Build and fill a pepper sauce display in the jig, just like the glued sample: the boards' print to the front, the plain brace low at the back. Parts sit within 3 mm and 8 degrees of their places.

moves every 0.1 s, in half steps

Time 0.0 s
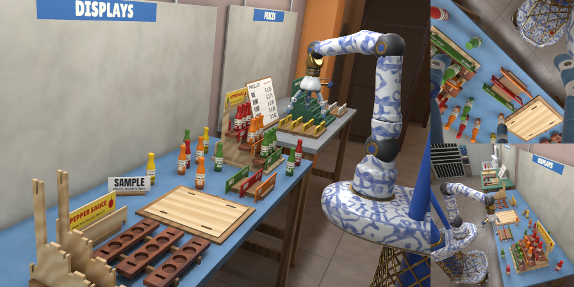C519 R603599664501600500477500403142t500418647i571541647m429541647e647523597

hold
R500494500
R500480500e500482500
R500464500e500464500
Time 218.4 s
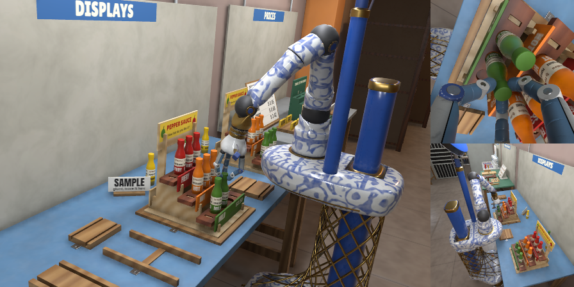C519 R520638570482598507412481544018t500482646i515508646m485508646e587521583

R502500501
hold
Rt500511495i488492494m510494495
Rt500504498i496497498m504498498
Rt500499500i501500500m499500500
Rt500499500i501501500m499500500
Rt500498500i501501500m498501500
Rt500498500i502501500m498501500
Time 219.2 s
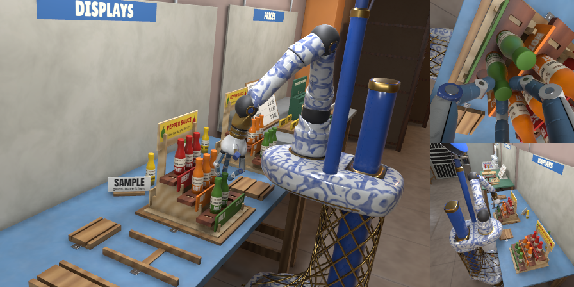C519 R520638571482598507412481544023t500480647i517509647m483509646e588521583

Rt500495500i505503500m496502500
Rm496502500
R500500500i503502500
hold
hold
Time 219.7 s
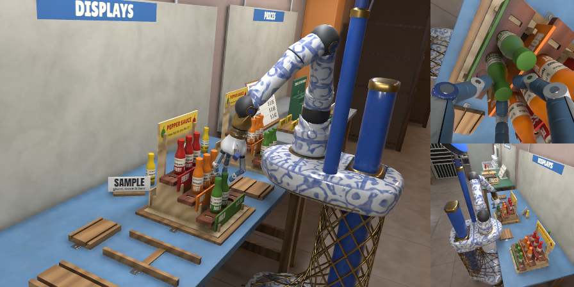C519 R520638570482598507412481544033t500475647i521512647m479512646e588521583

hold
Rm500501501e496498505
Re490494512
Re486492517
R502484501
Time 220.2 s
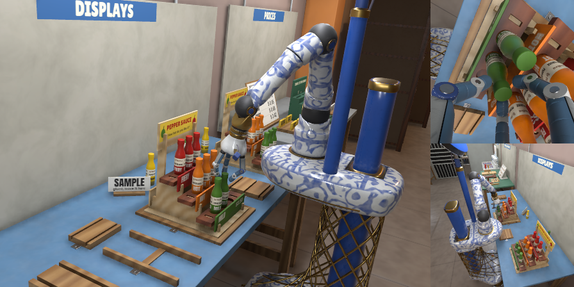C519 R520638571482598507413481544033t500475647i521512647m479512647e586520585

R503460500
R505440507
R504430521
R498432550e528470551
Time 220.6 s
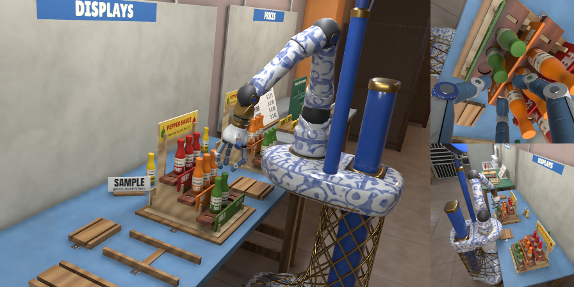C519 R520628572482598507412481544033t500475647i521512647m479512647e590515592

R493440579m499500500e521470563
R489454599e508472573
R488466611i501501500e499476574
R482476614t500499500e496482569
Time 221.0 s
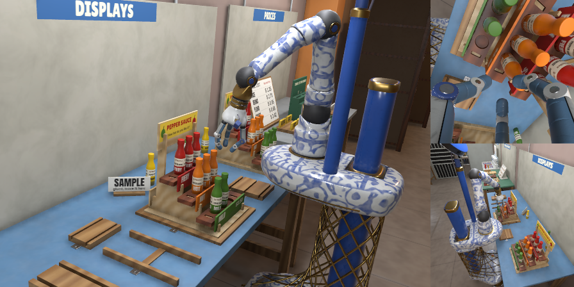C519 R519618591482598506412481544034t500475647i521512647m478512647e593509607

R482484614501502498500e493488559
R478490616t500499500m499501500e492492545
R478494616e489496530
R475496614503500500500t500499500i501501500e483500512
